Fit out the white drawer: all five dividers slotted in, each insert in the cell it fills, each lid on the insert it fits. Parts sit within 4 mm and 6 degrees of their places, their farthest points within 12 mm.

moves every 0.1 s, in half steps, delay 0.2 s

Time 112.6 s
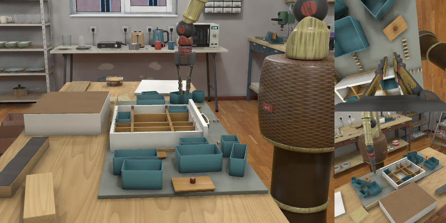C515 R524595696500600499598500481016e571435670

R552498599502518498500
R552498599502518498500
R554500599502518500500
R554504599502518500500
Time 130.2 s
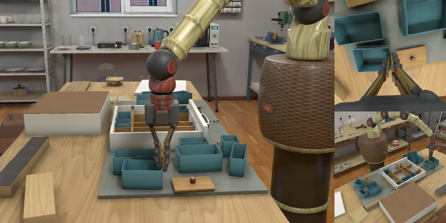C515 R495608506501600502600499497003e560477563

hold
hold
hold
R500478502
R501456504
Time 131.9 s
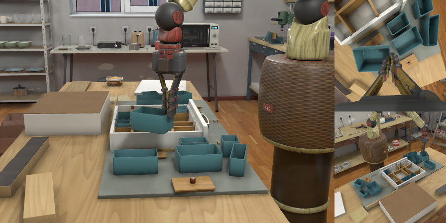C515 R501577541501600501588500453002e568439586

R518496604502538500500
R518498604502538500500
R518500604500540500500
R520502604502540500500
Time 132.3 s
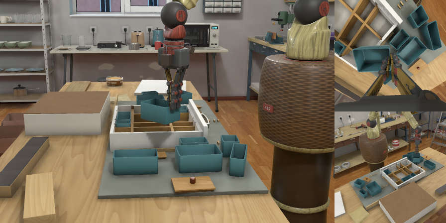C515 R505577562501600501572500430002e570432597

R520504604502540500500
R518506604502538500500
R518508604502538502500
R520510604502540502500
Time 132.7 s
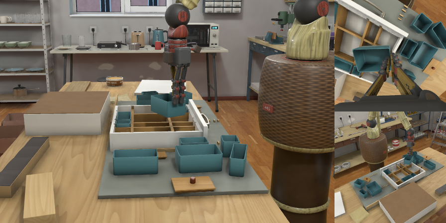C515 R509579583501600501549500413002e572428607

R520512602502540500500
R520516602502538500500
R516522595502534500500
R514526581502530500500
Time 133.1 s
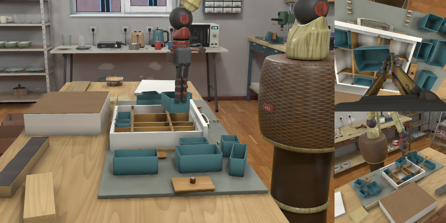C515 R513582605501600501522500403002e572426618

R510524555502520500500
R507520531502512502500
R504512512
hold
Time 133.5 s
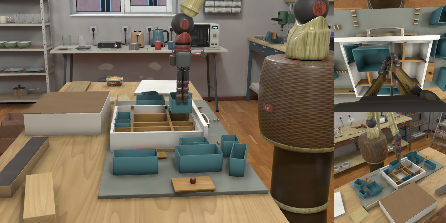C515 R515587617501600501506501400002e569428624

hold
hold
hold
hold
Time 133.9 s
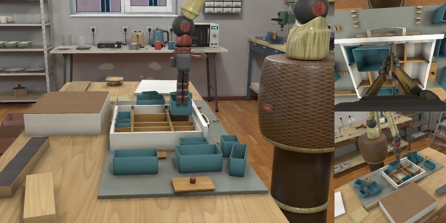C515 R515588617501600501506501400002e569429624

hold
R502496500
hold
hold
R502496500
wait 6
R502502500
R500508500
R502516500
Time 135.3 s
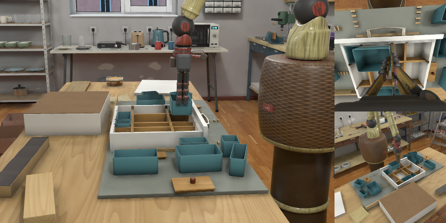C515 R515588617501600501506501400002e569429623

R502522500
R504526499
R504524501
R502512502
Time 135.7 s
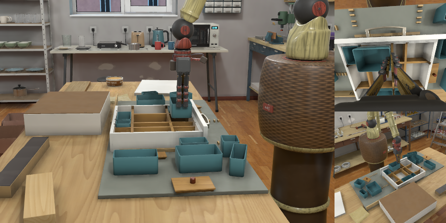C515 R515593617501600501506501400002e566432623

R502502502
hold
hold
R502508500
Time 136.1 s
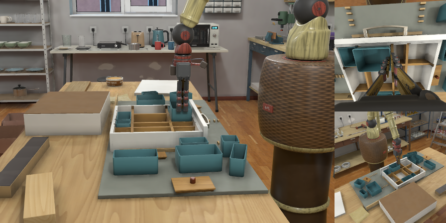C515 R515596617501600501506501400002e565434623

R502522500
R502536500
R500536500
R502530502
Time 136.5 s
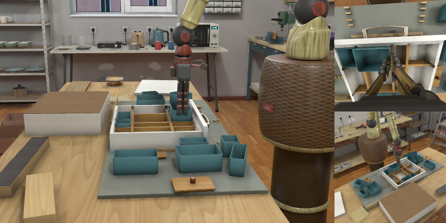C515 R515599617501600502506501400002e562437622

R504520501
hold
hold
hold
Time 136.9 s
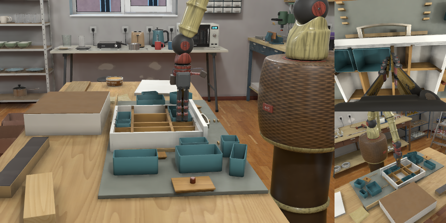C515 R515605617501600501506501400002e560441622

R502500500500500500510
R502500500500500500505
hold
hold
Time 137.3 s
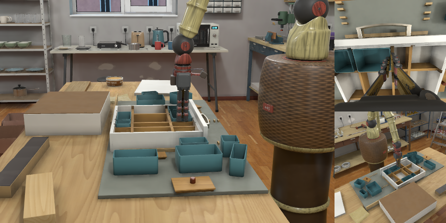C515 R515605617501600501506501400002e560441622

hold
hold
R502488500
R502470500
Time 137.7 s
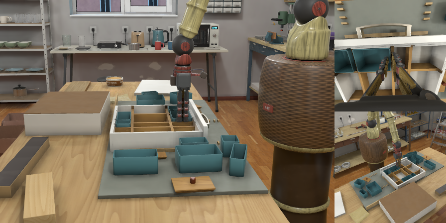C515 R515605617501600501506501400011e560441622

R502450516500498502505
R505436546498492500500
R510440577498488500500
R509456600500488500500
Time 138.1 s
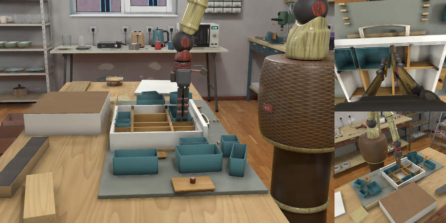C515 R515599619500600502507502400011e565434625

R511476612502486500500
R510486616502486498500
R510490616502486498500
R512494616502486500500
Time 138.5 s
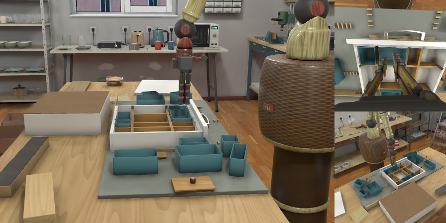C515 R517591639500600500517500401016e568429638

R514496615502486500500
R514498615502486500500
R512500616502486500500
R512504616502486500500
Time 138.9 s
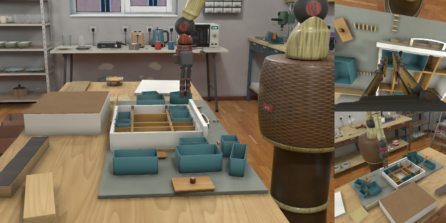C515 R519590663501600500526500404016e570430652

R511506614502486500500
R511506614502486500500
R511508614502486500500
R512510616502484500500
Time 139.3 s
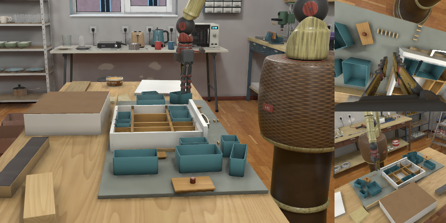C515 R521592686501600499536499407016e571433666

R514512615502484500500
R513514613502486500500
R512516607502488500500
R511518596502488500500
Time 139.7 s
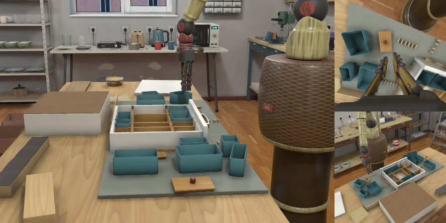C515 R524594710501600499546499411016e572438679

R507518574502490500500
R506516550502492500500
R504510526
R503504510
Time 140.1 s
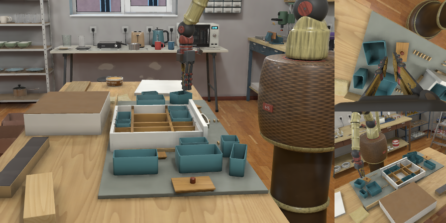C515 R525599728501600498552498415016e572445689

R504498499502500502500
hold
hold
R500506500
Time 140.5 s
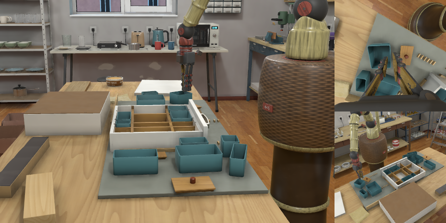C515 R525600730501600499554499416016e573445689

R500516500
R500526498
R502528498
R502524500
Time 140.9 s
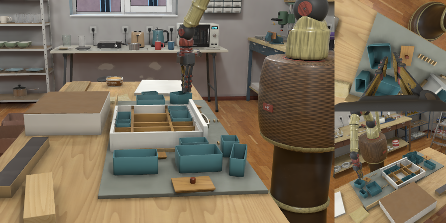C515 R525602731501600499554499416016e571448690

R504516499
hold
hold
R502496498
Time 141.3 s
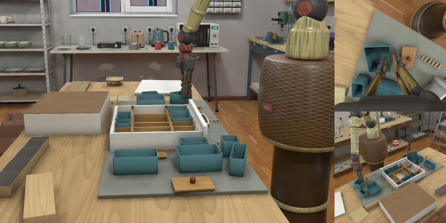C515 R525608731501600499554499416016e570451691

R502498498502500500484
hold
hold
hold
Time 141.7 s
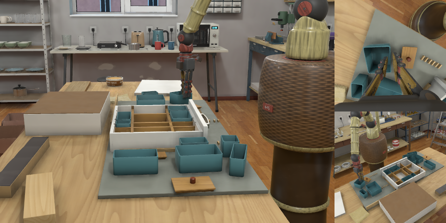C515 R525608730501600500553500415016e570451691

hold
hold
hold
hold
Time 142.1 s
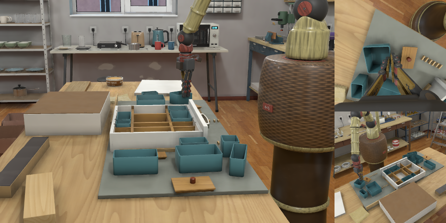C515 R525608730501600500554500416003e570451691

hold
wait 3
R504494499
hold
hold
